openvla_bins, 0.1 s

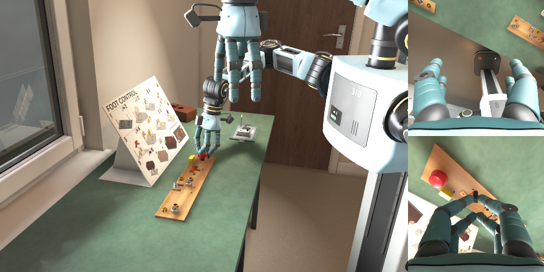R 2 49 1234, -18 94 30, 48 35 -80, 4, tips 19 -11 131, 19 10 131, -19 6 130, -19 -5 131. L 57 -94 643, -2 92 39, -16 -39 91, 112, tips 19 66 131, 19 -66 131, -19 -66 131, -19 66 131. Base. Camera 617, 2 -92 -39

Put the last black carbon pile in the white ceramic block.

135 120 144 128 131 129 0 128 128 128 128 128 128 128 128 128 128 128 128 128 128 128 128 128 128 255 128 128 128 128 128 128 128 128 128 128 128 128 128 128 128
